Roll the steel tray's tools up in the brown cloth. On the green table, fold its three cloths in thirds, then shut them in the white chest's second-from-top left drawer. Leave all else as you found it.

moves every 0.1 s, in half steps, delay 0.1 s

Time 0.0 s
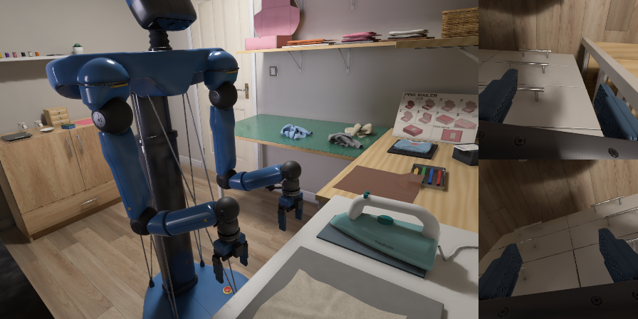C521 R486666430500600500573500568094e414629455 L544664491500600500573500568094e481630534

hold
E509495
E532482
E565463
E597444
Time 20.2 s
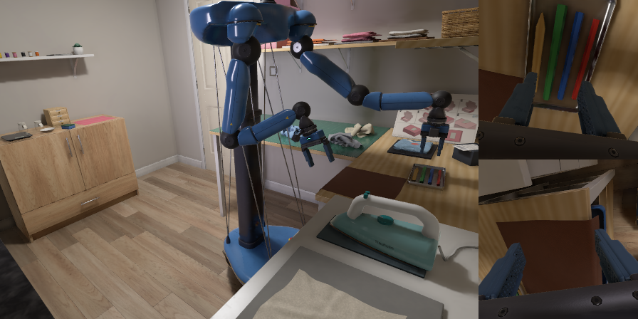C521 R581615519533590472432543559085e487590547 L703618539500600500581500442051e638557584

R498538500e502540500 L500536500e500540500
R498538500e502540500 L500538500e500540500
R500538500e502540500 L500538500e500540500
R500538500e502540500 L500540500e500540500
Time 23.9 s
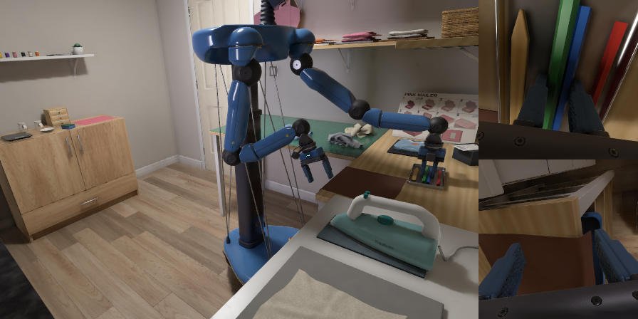C521 R581631519533590472432543559085e488608547 L704643538500600500581500442028e640572583

L498500500500500500495
hold
hold
hold
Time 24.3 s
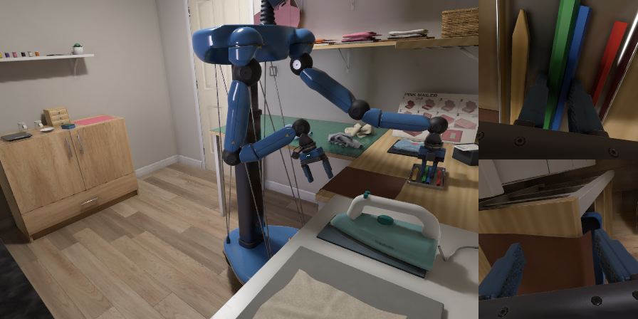C521 R581631519533590472432543559085e488608547 L704642538500600500581500442027e639572583

L500502500500500502504
hold
hold
hold
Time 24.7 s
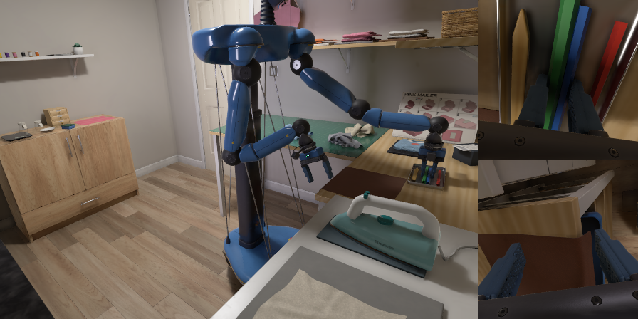C521 R580631519533590472432543559085e488608547 L704642538500600500581500442027e640572583

hold
hold
hold
hold
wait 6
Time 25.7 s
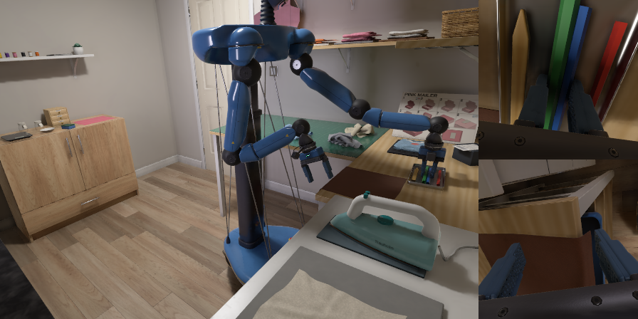C521 R580631519533590472432543559085e488608547 L704642538500600500581500442027e640572583

hold
hold
hold
hold
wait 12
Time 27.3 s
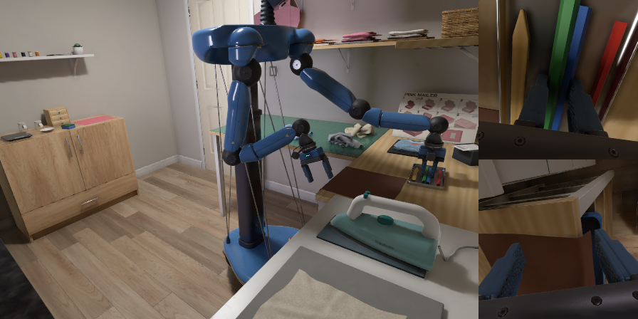C521 R580631519533590472432543559085e488608547 L704642538500600500581500442027e640572583

hold
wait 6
L500496500
L500488500
L500482500
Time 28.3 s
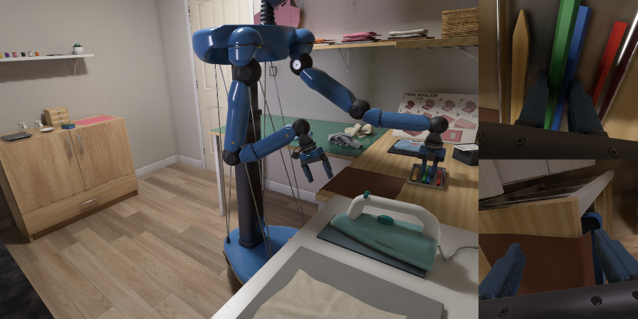C521 R581631519533590472432543559085e488608547 L704642538500600500581500442027e640572583

L498480500500500498500
L490476499498500496500
L482470500496500496500
L472472501496502496500
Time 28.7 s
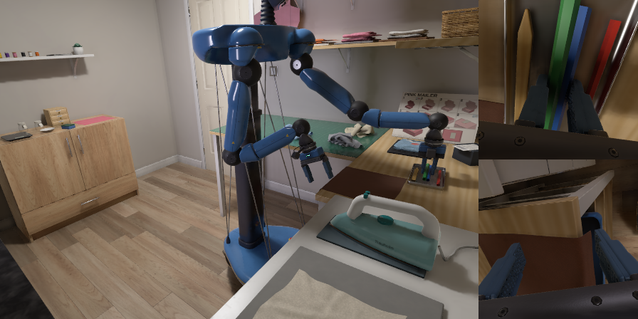C521 R581631519533590472432543559085e488608547 L704638538501600499581499442027e638575584

L464476502497502494500
L448484501498502496500
L432492501498502498500
L420498502498502498500
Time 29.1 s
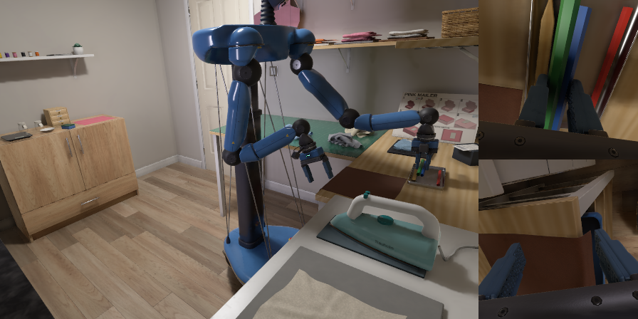C521 R581631519533590472432543559085e488608547 L695632538505600496580494441027e629585588

L414500503498502498500
L412502501498502498500
L412502501500502498500
L410502501500504498500
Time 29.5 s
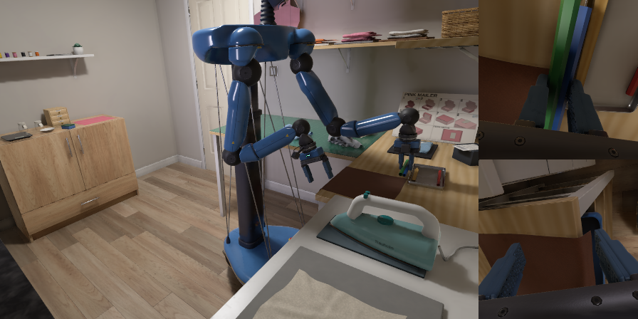C521 R581631519533590472432543559085e488608547 L677632538507600494579491440027e616596593

L412502501498504498500
L412502501
L412502503498502498500
L412504503
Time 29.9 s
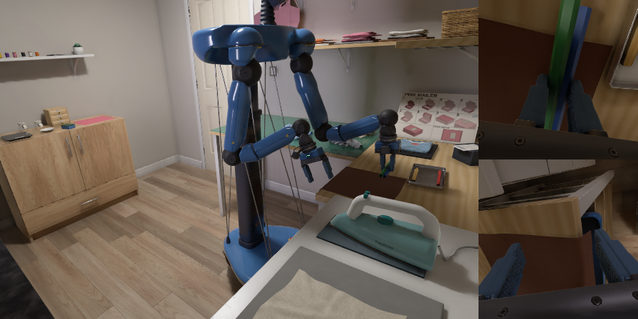C521 R581631519533590472432543559085e488608547 L654633539509599493578489438027e600604600

L412504501498504498500
L416504501
L420506502500502500500
L430510503502502504500
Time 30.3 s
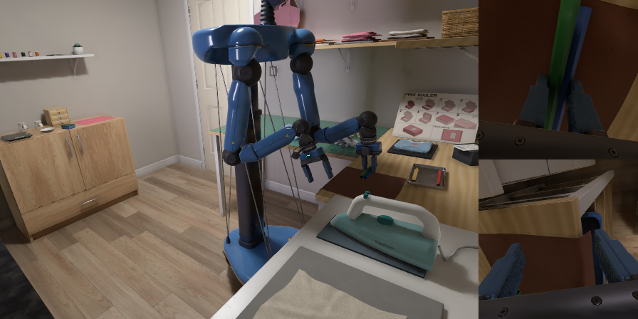C521 R581631519533590472432543559085e488608547 L635633539511599492576486437026e590607607

L438516502507502509500
L444522504507502511500
L452524503507502511500
L470520503507500507500
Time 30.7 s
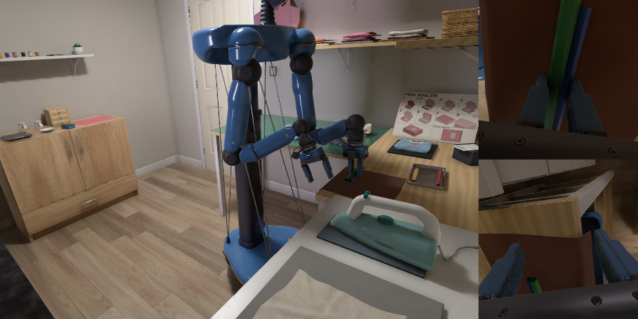C521 R581631519533590472432543559085e488608547 L623637540506600495576493435026e587608609

L490516501505500506500
L498516500502500504500
L500514502502500504500
L500508502
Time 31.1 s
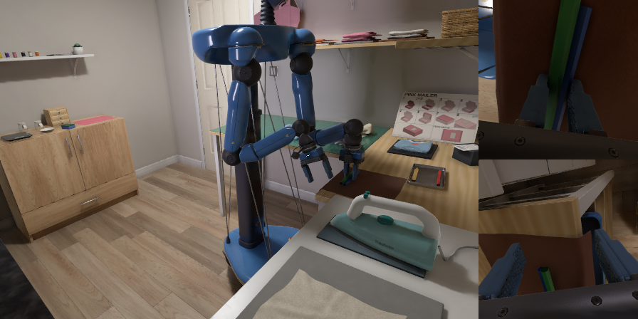C521 R581631519533590472432543559085e488608547 L619641540501600499576499435026e587608609

hold
hold
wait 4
L500500500
L500502500500500500510
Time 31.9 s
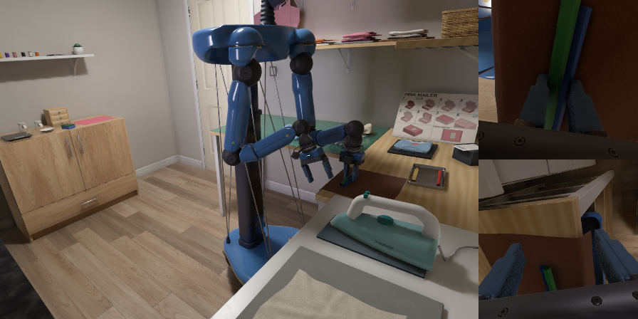C521 R581631519533590472432543559085e488608547 L619642540500600500576500435026e587608609

hold
hold
hold
hold
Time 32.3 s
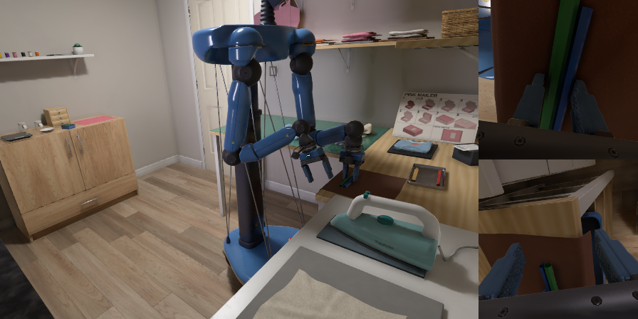C521 R581631519533590472432543559085e488608547 L619642540500600500576500435036e587608609

hold
hold
L500492500498500496500
L502484498495500494500
L502480498495500492500
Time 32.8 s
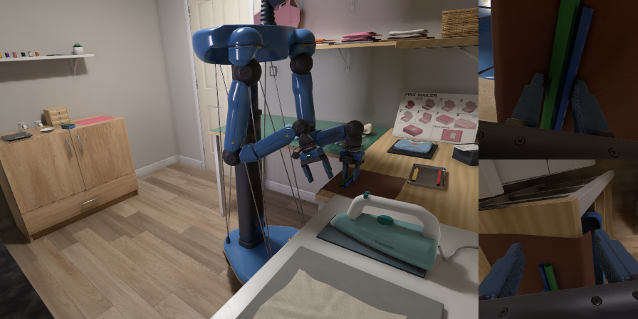C521 R581631519533590472432543559085e488608547 L619641540502600498576498435036e586608610

L504480500495500492500
L522480498493500493500
L544478495491498493500
L556478494493498491500
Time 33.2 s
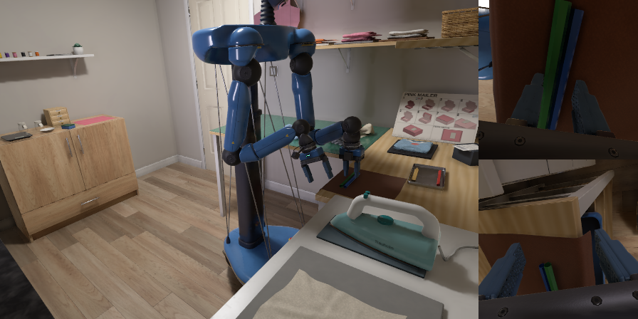C521 R580631519533590472432543559085e488608547 L623637540507600494576490435036e587608610

L562482494493500491497
L572488495496498496500
L584492493500496500495
L592496490
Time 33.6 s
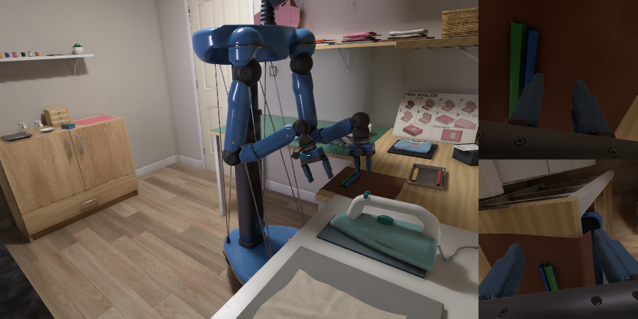C521 R581631519533590472432543559085e488608547 L635634538511599490576485437036e590607607

L595500490500498498500
L598500492500496500497
L598498492500496500495
L597498490
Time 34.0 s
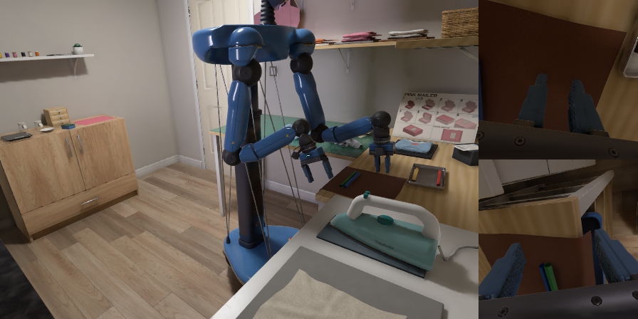C521 R581631519533590472432543559085e488608547 L656633536511599491577486438028e601603599

L597500490500498500500
L597500490502496500500
L597498490502496500495
L597498490
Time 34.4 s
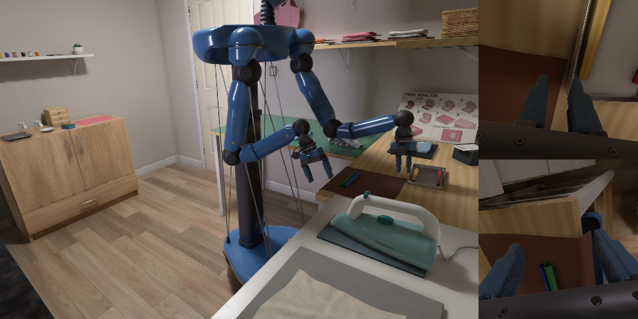C521 R581631519533590472432543559085e488608547 L681633534510599492579487440021e619593590

L595498490500498498500
L596498492500496498500
L592500490
L564506493500498500500
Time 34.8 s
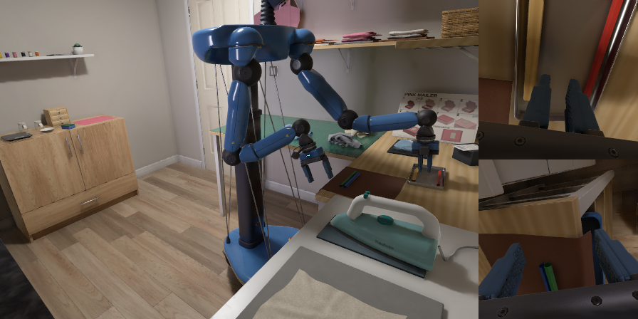C521 R581631519533590472432543559085e488608547 L702633532511599493580487442021e635578584

L532510497500500500497
L518514498
L516514498
L516512498
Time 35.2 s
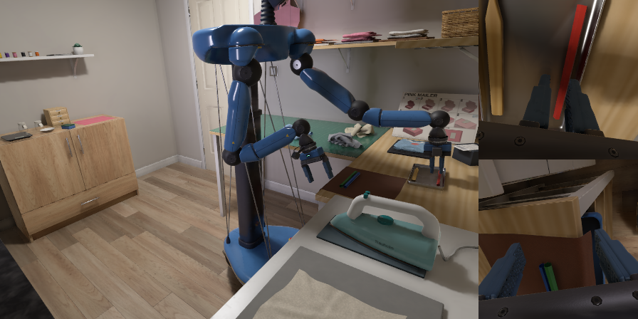C521 R581631519533590472432543559085e488608547 L710636531510599493580487442021e640571582

L516512498
L510508499
hold
hold
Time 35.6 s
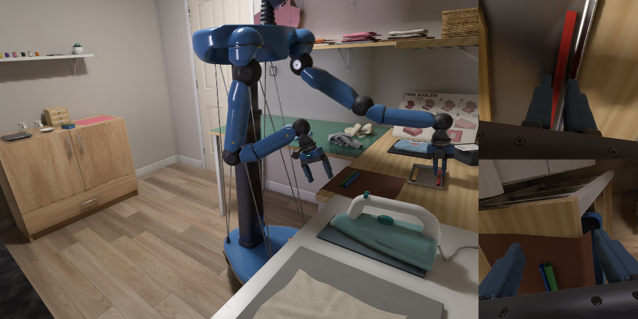C521 R581631519533590472432543559085e488608547 L713638531510599493580487442018e642567581

hold
hold
hold
hold
hold
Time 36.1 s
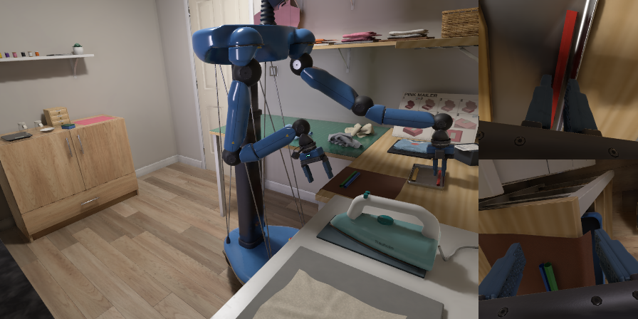C521 R581631519533590472432543559085e488608547 L713638531510599493580487442018e642567581

L498504500
L498510500
L498514500
L500512500
L500514500
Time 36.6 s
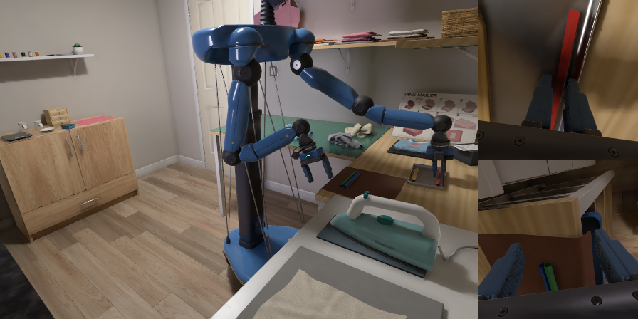C521 R581631519533590472432543559085e488608547 L712640531510599493580487442018e642567581

L500512500
hold
hold
hold
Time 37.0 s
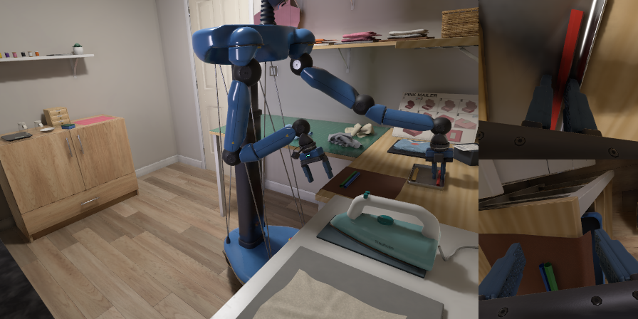C521 R580631519533590472432543559085e488608547 L712642531511599493580487442018e643566581

L500502502500500500496
hold
L500502500500500500496
hold
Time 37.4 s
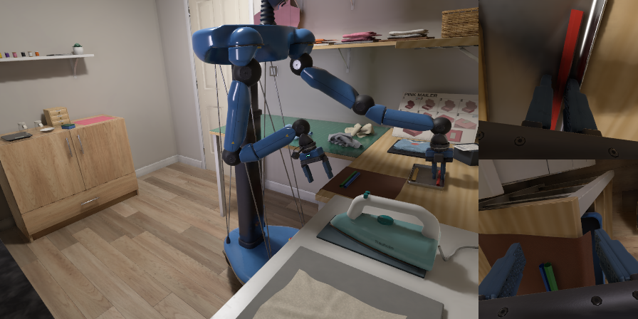C521 R580631519533590472432543559085e488608547 L712642531510599492580487442018e643566581

L500502500500500500496
hold
hold
hold
hold
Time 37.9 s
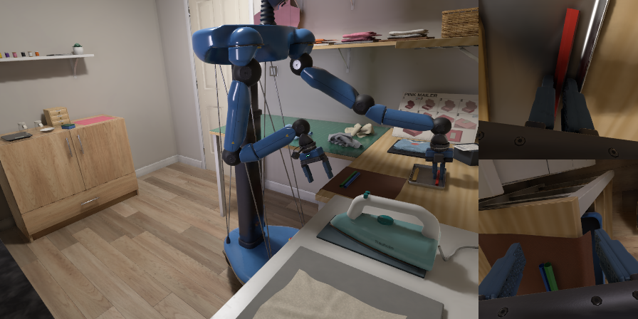C521 R580631519533590472432543559085e488608547 L712642531510599493580487442012e643566581

L500502500500500500497
hold
L500502500500500500497
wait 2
L500492502
L498482502
